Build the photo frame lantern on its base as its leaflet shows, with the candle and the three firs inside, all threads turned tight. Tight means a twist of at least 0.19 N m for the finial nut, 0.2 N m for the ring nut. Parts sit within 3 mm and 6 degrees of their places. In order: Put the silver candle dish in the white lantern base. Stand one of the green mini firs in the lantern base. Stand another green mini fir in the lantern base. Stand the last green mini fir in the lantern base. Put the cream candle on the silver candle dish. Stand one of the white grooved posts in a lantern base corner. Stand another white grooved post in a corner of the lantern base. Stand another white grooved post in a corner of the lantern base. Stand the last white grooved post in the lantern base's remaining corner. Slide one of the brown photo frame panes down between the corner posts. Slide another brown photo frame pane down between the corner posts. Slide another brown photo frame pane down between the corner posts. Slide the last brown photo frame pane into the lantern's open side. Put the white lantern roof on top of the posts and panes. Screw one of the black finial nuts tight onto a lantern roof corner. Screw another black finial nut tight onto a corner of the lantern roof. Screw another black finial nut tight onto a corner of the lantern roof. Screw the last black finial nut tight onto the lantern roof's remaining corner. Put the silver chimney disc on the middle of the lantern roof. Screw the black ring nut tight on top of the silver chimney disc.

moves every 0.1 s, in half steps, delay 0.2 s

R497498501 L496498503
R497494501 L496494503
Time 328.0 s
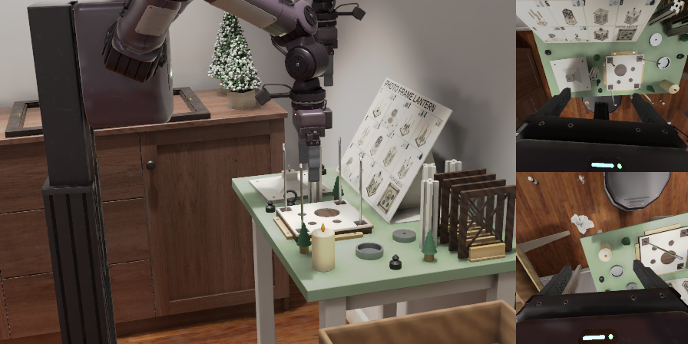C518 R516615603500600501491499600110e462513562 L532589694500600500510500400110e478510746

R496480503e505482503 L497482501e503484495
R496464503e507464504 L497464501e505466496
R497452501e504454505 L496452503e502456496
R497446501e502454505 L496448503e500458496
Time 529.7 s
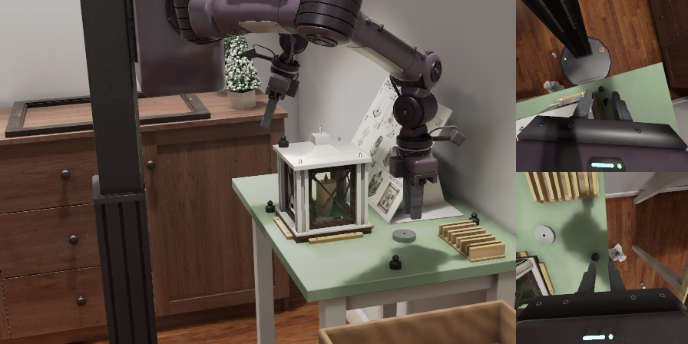C518 R567639598500600501523501403022e521532553 L495613689466594499496500600035e501500747

L496506500500420500500
L498506499500420500500
L499506497500420500500e461550570
L500506500500420500500
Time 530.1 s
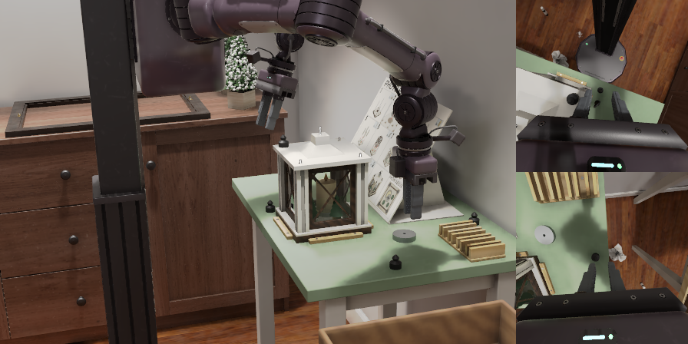C518 R567639599500600501523501403022e521532553 L495615688473594479438499578035e494508763

L501508503500418500500
L501508503501424498500
L499506502500448500500e473536529
L500504500500472500500
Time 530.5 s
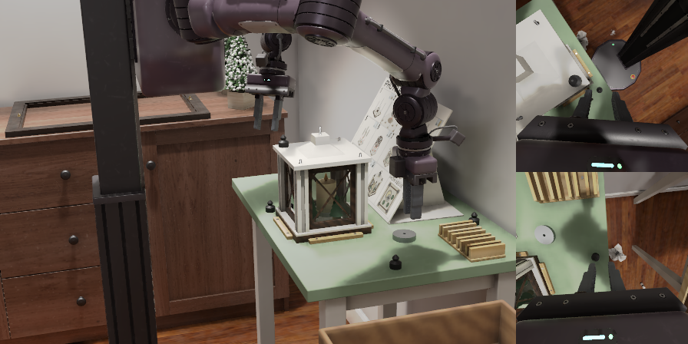C518 R567639599500600501523501403022e521532553 L496617689490594467404500528035e485517775

L500504500500482500500
L499502502500484500500
L499502502500484500500
L497502501500484500500
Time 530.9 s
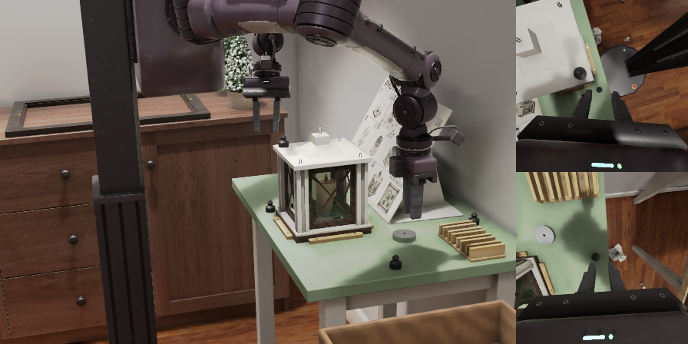C518 R567639599500600501523501403022e521533553 L496618689496594466401499510035e482521778

L497502501501484498500
L498502499500484500500e495520509
L497500496498486499500e484570518
Re504500505 L497502501500484500500e471608525
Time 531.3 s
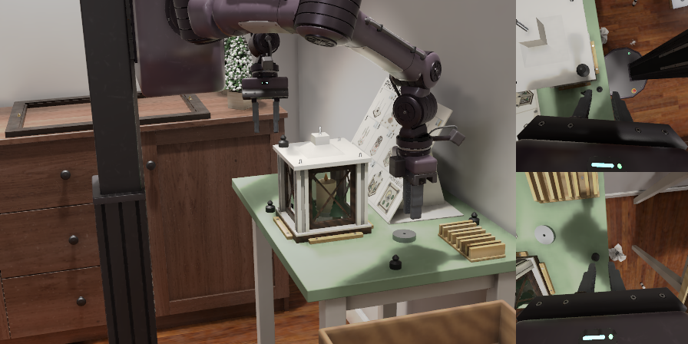C518 R567639599500600501523501403022e521532553 L496618688500594466400499498035e481524779

L499504506500482500500e464618517
L500506504500484500500e467606507
L498506504500484500500e466602496
L499506502501482498500e466602487
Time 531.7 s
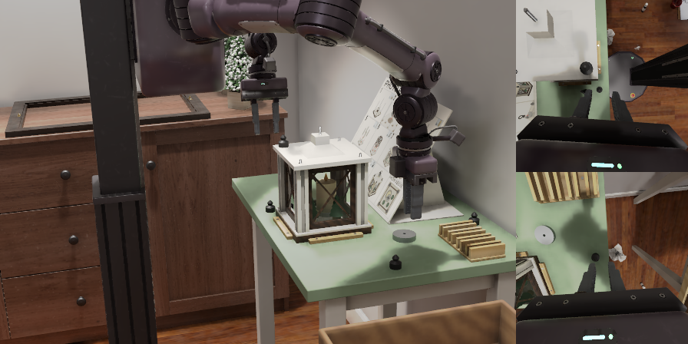C518 R567639599500600501523501403022e521532553 L496619689504594466401499486035e474548783

L499506502501482498500e468594479
L500506500500482500500e478566482
L500506500500484500500e488536489
hold
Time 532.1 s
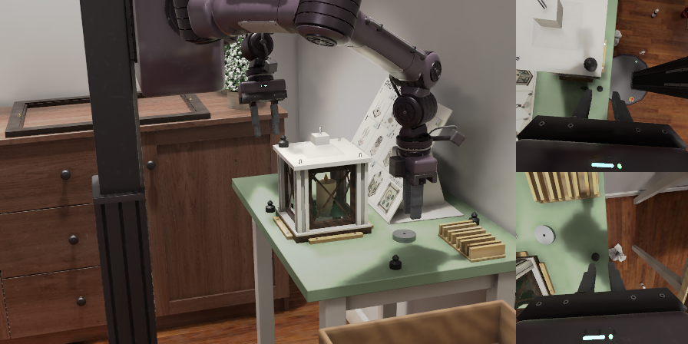C518 R567639599500600501523501403022e521532553 L497621689509594467404499472035e467567780

L498500499500498500500
hold
L497498501
hold
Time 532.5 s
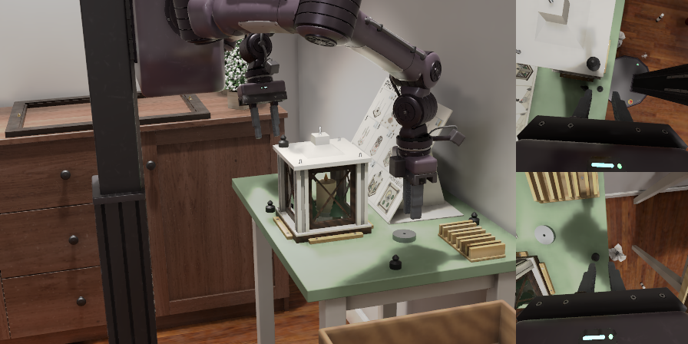C518 R567639599500600501523501403022e521532553 L497621689510594467405499468035e466568779

hold
L499510502500498500500
L499524502501494498500e488498505
L497536501e485496508
L497546501e481502506
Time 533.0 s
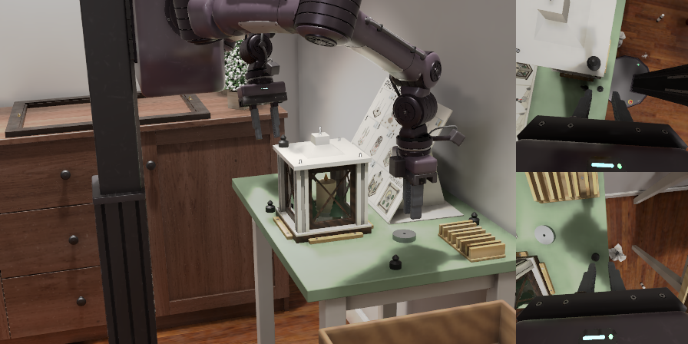C518 R567639599500600501523501403022e521532553 L497624689511594468406500467035e465568779

L497550501
L499552502
L499552502
L497550501e474520498
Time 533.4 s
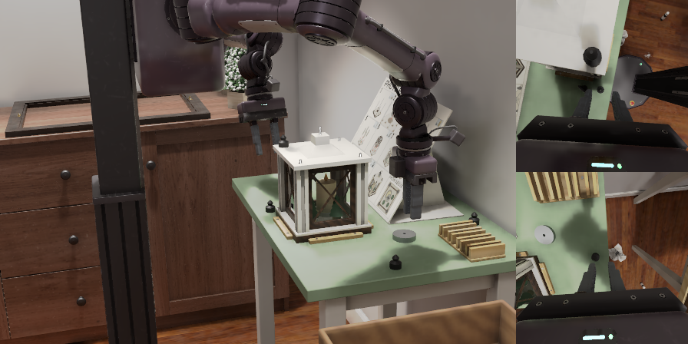C518 R567639599500600501523501403022e521532553 L497635689511594468406500466035e461570780

L497550501
L498550499
L498550499
L497552501
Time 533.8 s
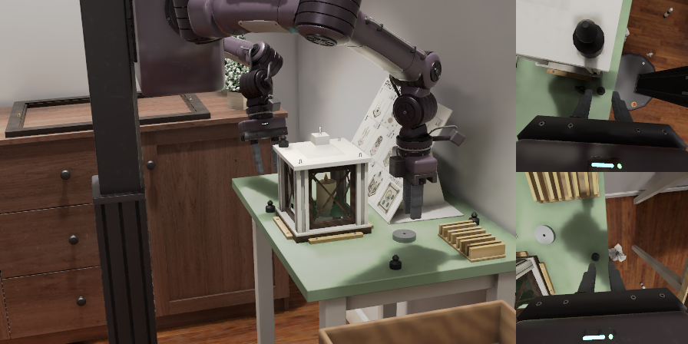C518 R567639599500600501523501403022e521532553 L497646689511594468406500466035e456574779

L497552501
L497550501
L497550501
L499548502
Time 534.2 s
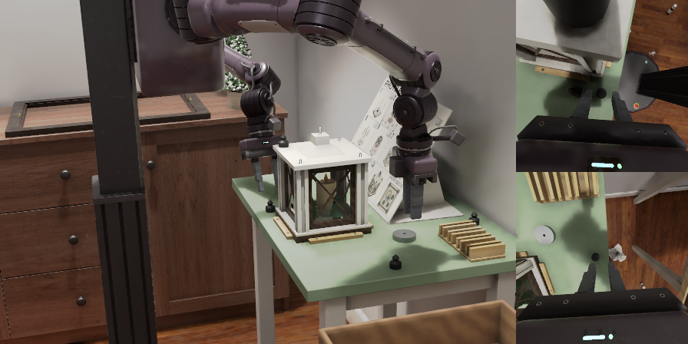C518 R567639599500600501523501403022e521532553 L497658689511594468406500466035e453577777

L497540501
L497528501
L497514501
hold
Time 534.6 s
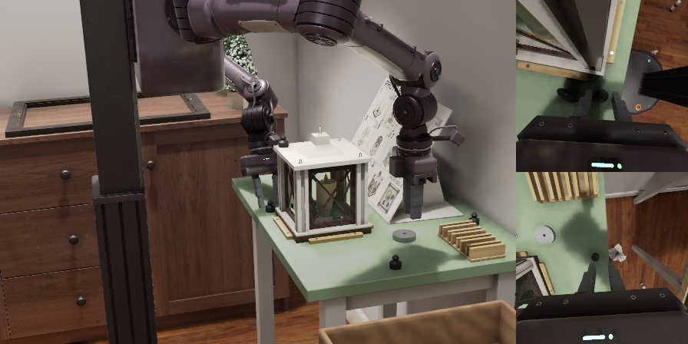C518 R567639599500600501523501403022e521532553 L497667689511594468406500466035e452580776

hold
L499498502500500500465
hold
hold
L498498499
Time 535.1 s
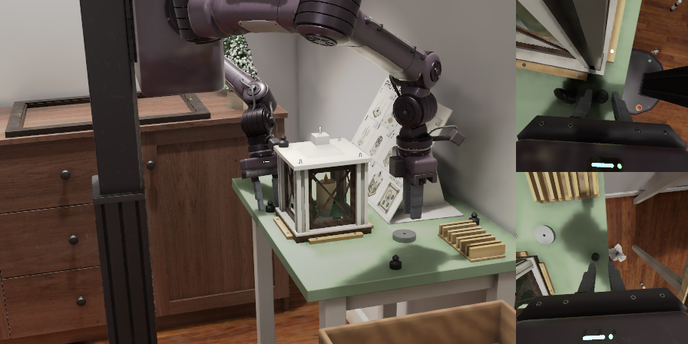C518 R567639599500600501523501403022e521532553 L497668690511594468406500466035e452580776

hold
hold
hold
hold
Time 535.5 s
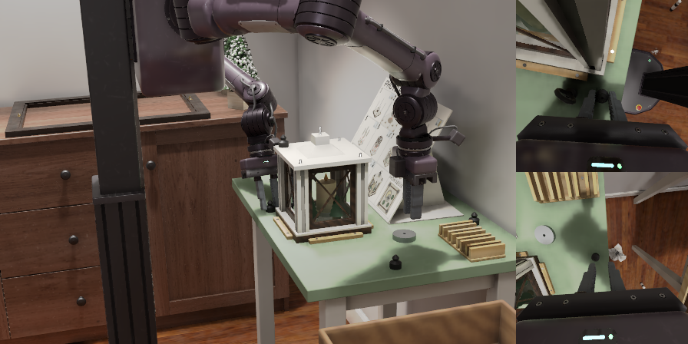C518 R567639599500600501523501403022e521532553 L497668689511594468406500466023e452580776

hold
L497500501500500500512
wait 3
L499496502
L499488502
L500476500
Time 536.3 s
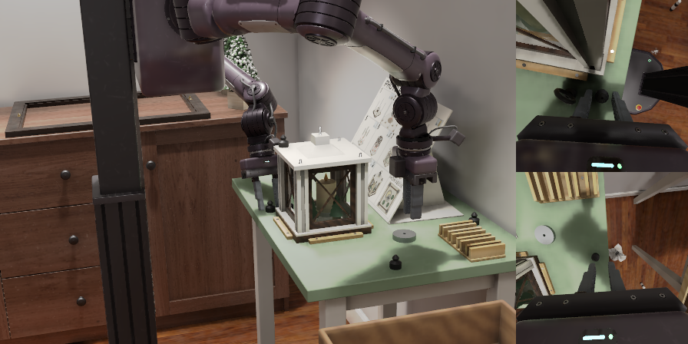C518 R567639599500600501523501403022e521532553 L497668689511594468406500466035e452580776

L497464501
L497452501
L497448501
L498448499500502500500
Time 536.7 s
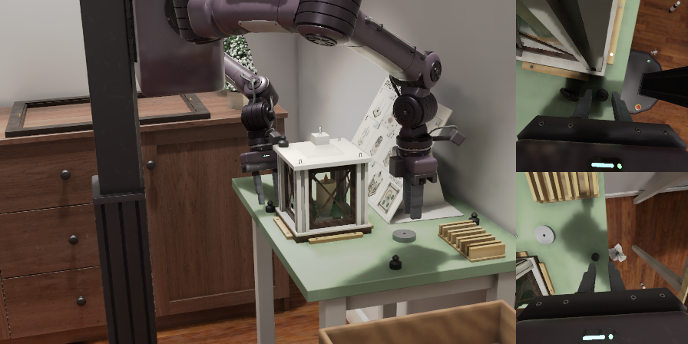C518 R567639599500600501523501403022e521532553 L497661690511594468406500466035e452578777

L498448499
L500448500
L497448501
L498446499
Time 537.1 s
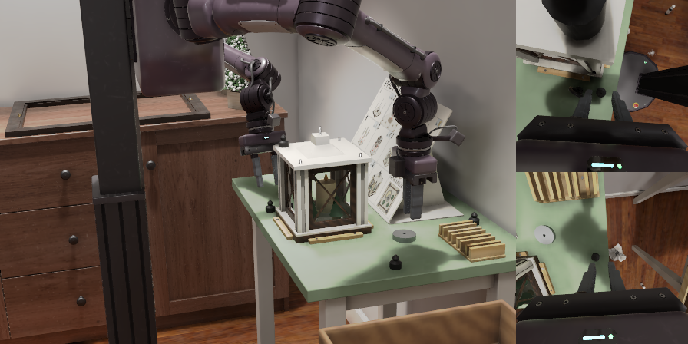C518 R567639599500600501523501403022e521532553 L497649689511594468406500467035e455575778

L498448499499502502500
L498448499
L497448501500502500500e528480503
L497446501e533472506
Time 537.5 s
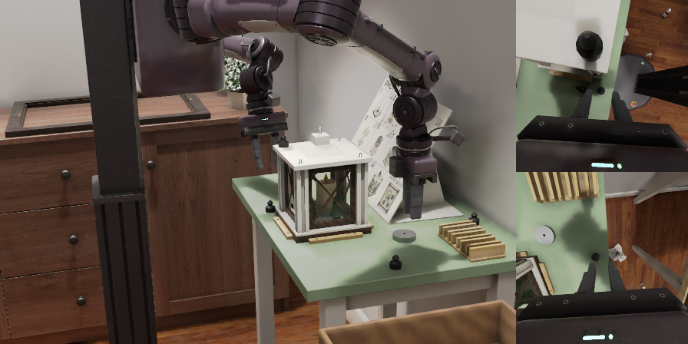C518 R567639599500600501523501403022e521532553 L497638689511594468405499467035e459572779

L497448501e536468505
L498452499e534470504
L498460499e522490498
L497470501500502500500e508512493
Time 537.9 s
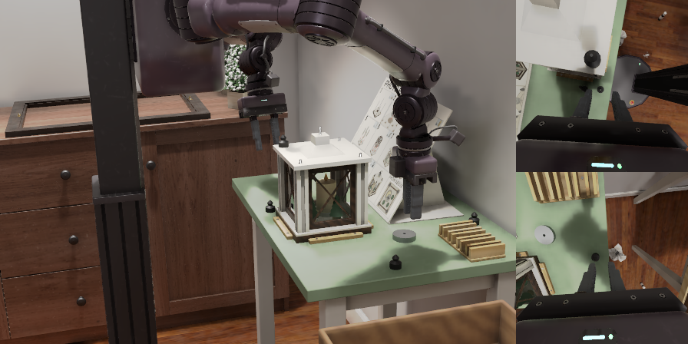C518 R567639599500600501523501403022e521532553 L497626689511594468405500468035e466566780

L496484500e504514493
hold
hold
hold
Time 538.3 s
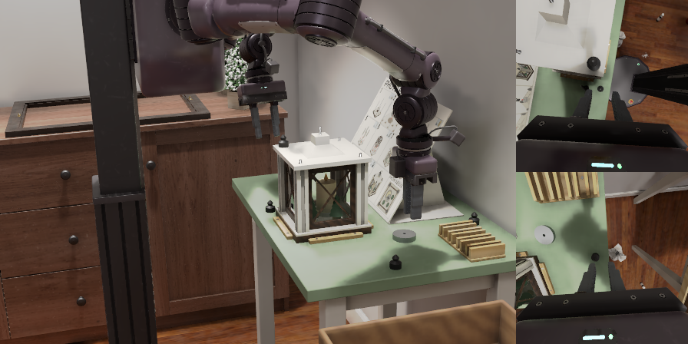C518 R567639599500600501523501403022e521532553 L497621689510594468405500469035e467567779

L499510502500498500500
L499524502500496500500e491498504
L499538502e487494507
L499546502e482502504
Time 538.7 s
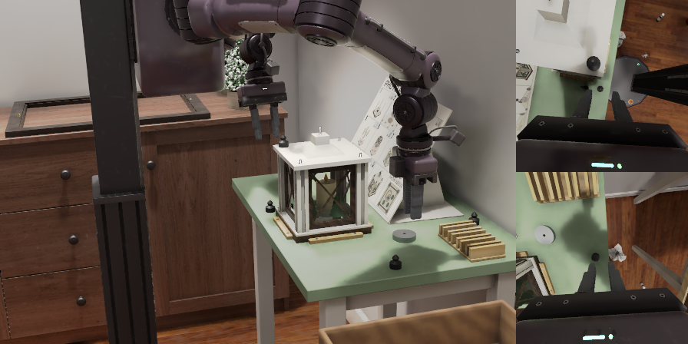C518 R567639599500600501523501403022e521532553 L497624689511594468405499467035e466567780

L497550501e478512502
L497552501
L497552501
L497550501
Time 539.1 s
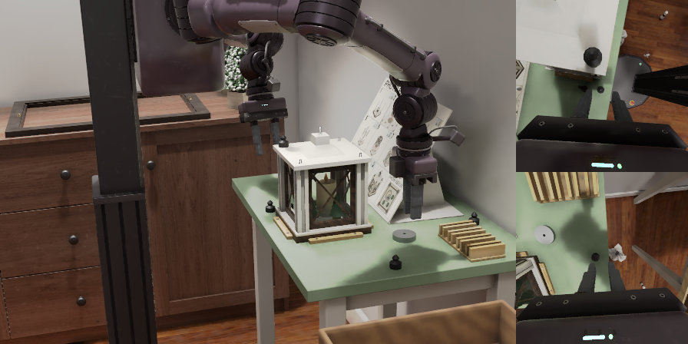C518 R567639599500600501523501403022e521532553 L497635689511594468406499467035e461569780

L497550501e478520495
L497550501
L497552501
L497552501
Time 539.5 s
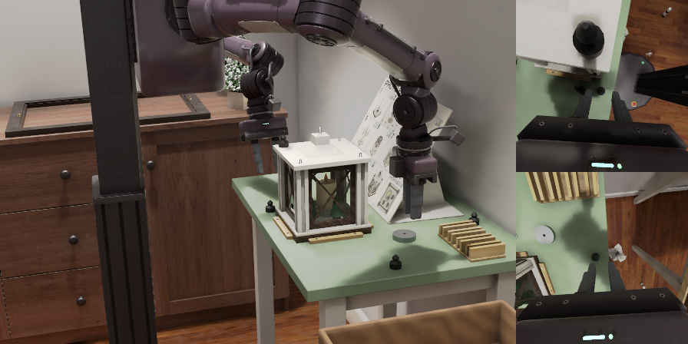C518 R567639599500600501523501403022e521532553 L497646689511594468406499467035e457573779

L497552501
L500550500
L497550501
L497548501
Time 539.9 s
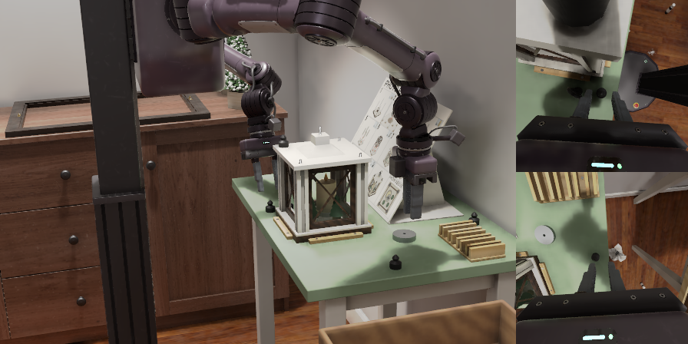C518 R567639599500600501523501403022e521532553 L497658689511594468406499467035e454577777

L497538501
L497528501
L497514501
hold
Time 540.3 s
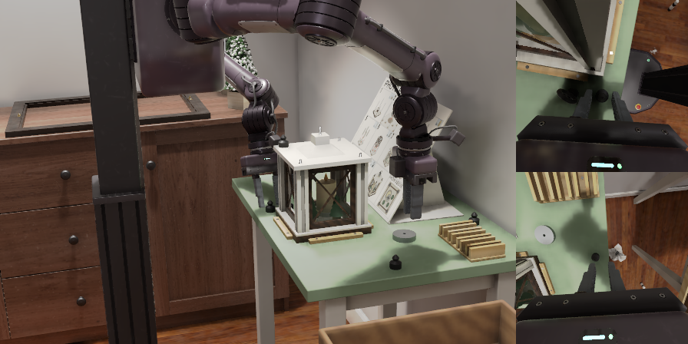C518 R567639599500600501523501403022e521532553 L497667689511594468406499467035e453579776

hold
L500498500500500500465
hold
hold
L497500501
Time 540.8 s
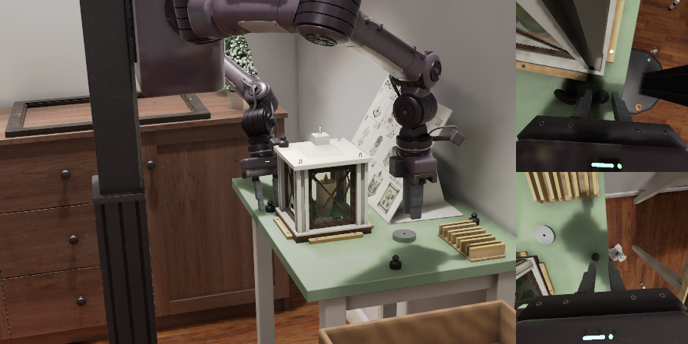C518 R567639599500600501523501403022e521532553 L497668689511594468406499467032e453580776

hold
hold
hold
hold
L497500501500500500512
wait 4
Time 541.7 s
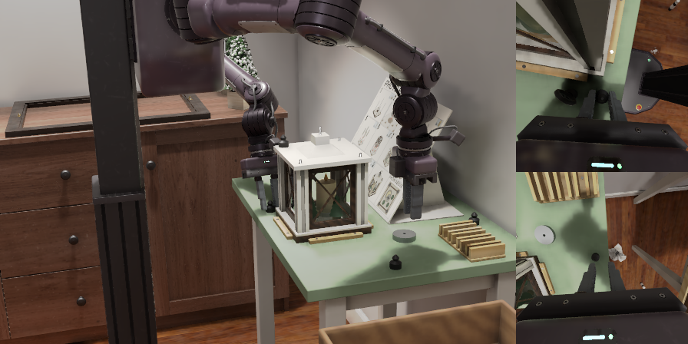C518 R567639599500600501523501403022e521532553 L497668689511594468406500467023e453579776

hold
L500492500
L500482500
L497470501
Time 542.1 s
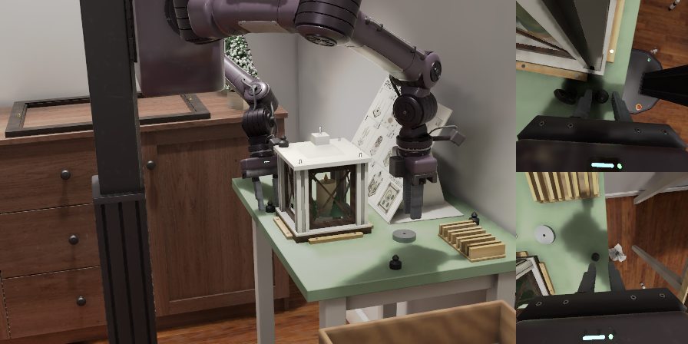C518 R567639599500600501523501403022e521532553 L497668689510594468406499467035e453579776

L497458501
L497450501
L497446501
L497446501
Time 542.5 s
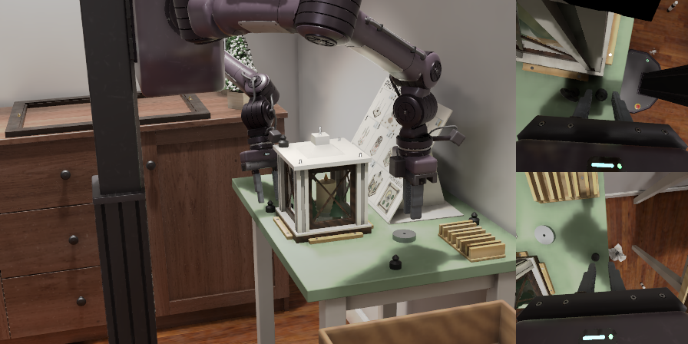C518 R567639599500600501523501403022e521532553 L497660689511594468406500467035e454577777

L498448499
L498448499500502500500
L498446499
L498448499e524484506
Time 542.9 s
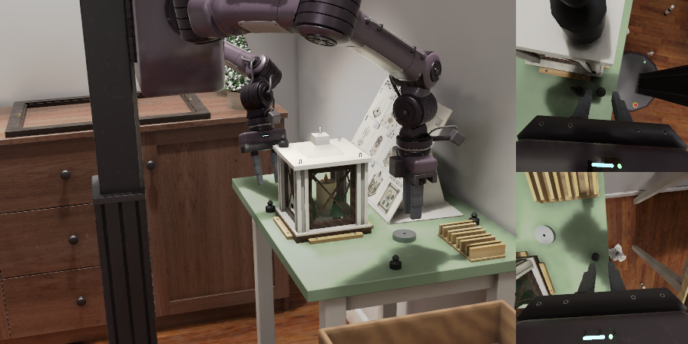C518 R567639599500600501523501403022e521532553 L497648689511594468405500467035e456574779

L498448499
L497446501
L497446501
L497448501e531472505
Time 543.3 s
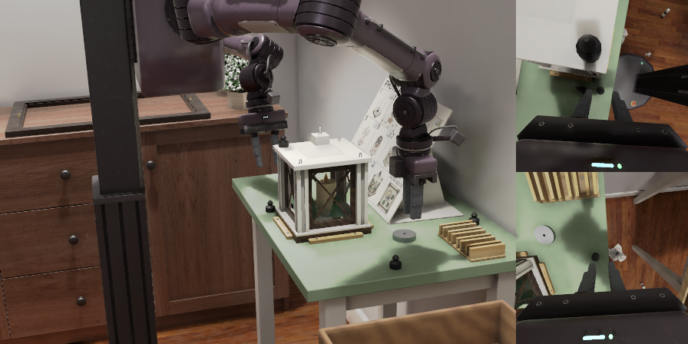C518 R567639599500600501523501403022e521532553 L497636689511594468405500468035e460571780

L498448499500502500500e537462508
L498454499e527480501
L498466499e509514491
L497480501e499526488
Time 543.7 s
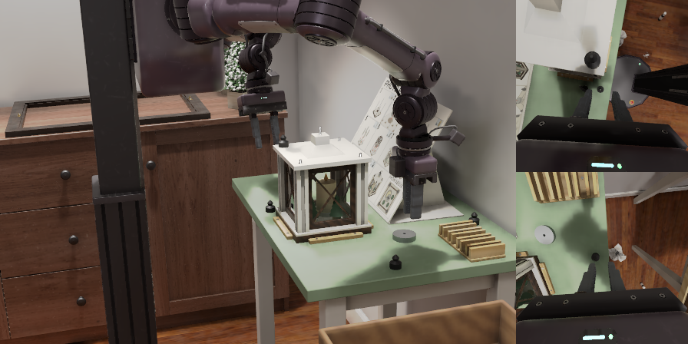C518 R567639599500600501523501403022e521532553 L497625689511594468405500468035e466565781

L497492501e499516493
Le499506497
hold
hold
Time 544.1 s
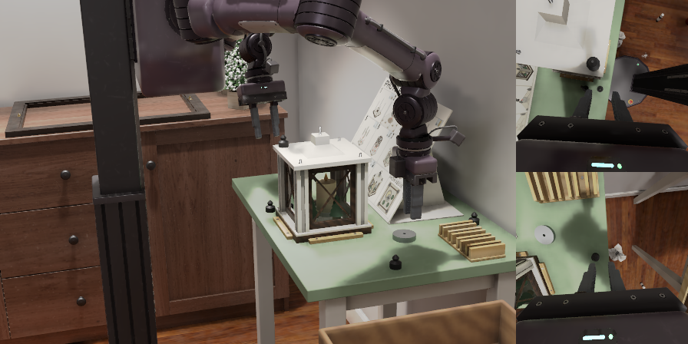C518 R567639599500600501523501403022e521532553 L497621689510594468405500469035e466568779

L499510502
L499522502500498500500e492496507
L497536501e491492509
L499546502
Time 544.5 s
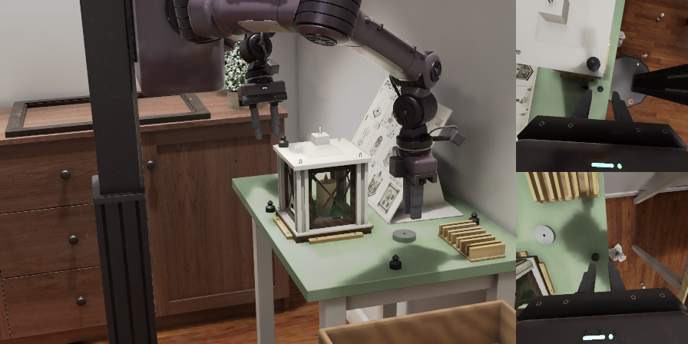C518 R567639599500600501523501403022e521532553 L497623689510594468405500468035e465568779

L497550501
L497550501
L497550501
L497552501
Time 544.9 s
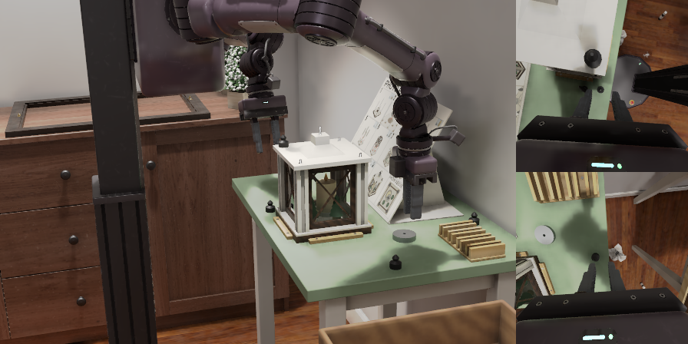C518 R567639599500600501523501403022e521532553 L497633689510594468405499468035e461570780

L499552502
L497550501
L497550501
L497550501
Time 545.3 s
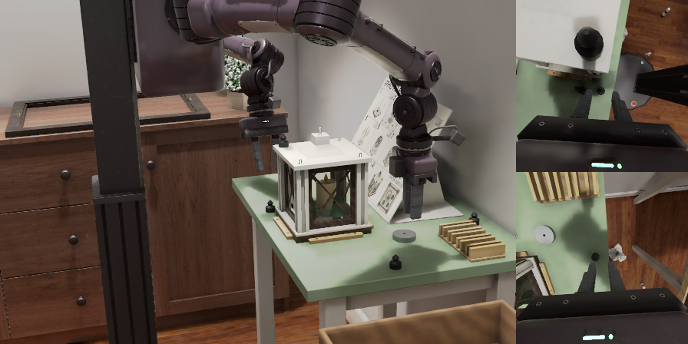C518 R567639599500600501523501403022e521532553 L497645689510594468405499468035e457573779

L497552501
L497550501
L497550501
L497548501
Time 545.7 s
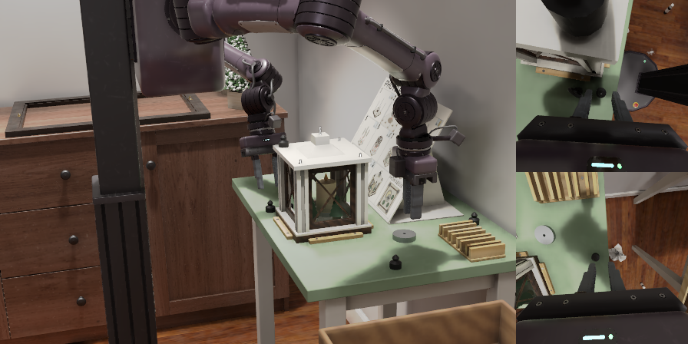C518 R567639599500600501523501403022e521532553 L497657689510594468405499468035e454577777

L498538499
L498528499
L497514501
hold
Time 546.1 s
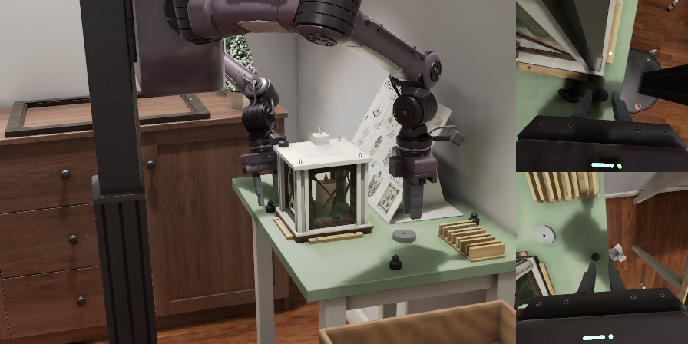C518 R567639599500600501523501403022e521532553 L497666689510594468405499468035e453579776

L499498502
L499500502501500498465
hold
hold
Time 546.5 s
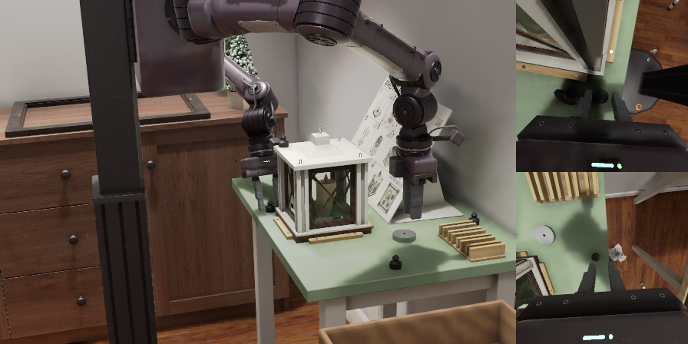C518 R567639599500600501523501403022e521532553 L497668689511594468405500468035e453579776

hold
hold
hold
hold
